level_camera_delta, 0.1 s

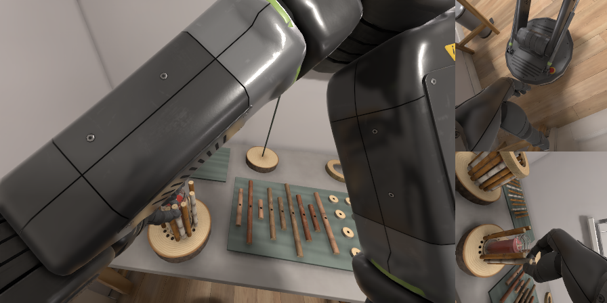R -83 291 165, 42 88 23, -37 -6 93, 0, tips 16 36 124, 16 58 125, 7 45 63, -10 43 56, -22 42 50. L -297 631 -64, -48 88 -4, -88 -48 2, 96, tips 15 12 123, 21 -106 124, 4 -106 125, -13 -107 122, -28 -104 102. Base. Head -24 32. Camera 1270, 5 65 76, 100 -7 0

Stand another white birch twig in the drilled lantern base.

R500501500500500500501t502511497i502490497m500499501r500500500l500500500 L500500500500500500500 B500500500
